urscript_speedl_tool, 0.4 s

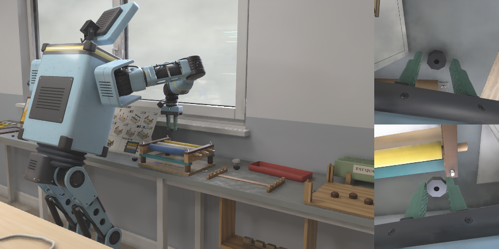R -80 343 2008, 1 100 -1, -86 1 51, 30. L -607 489 2221, -1 100 0, -73 0 -68, 46. Base. Camera 1274, 0 16 99, 100 -1 0

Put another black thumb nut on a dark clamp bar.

speedl(in_tool([0.000, 0.000, 0.000, 0.00, 0.00, 0.00]), a=5) # right
rq_move(254) # right
speedl(in_tool([0.000, 0.000, 0.016, 0.00, 0.00, 0.00]), a=5) # left
rq_move(148) # left
set_base([0.000, 0.000, 0.000])
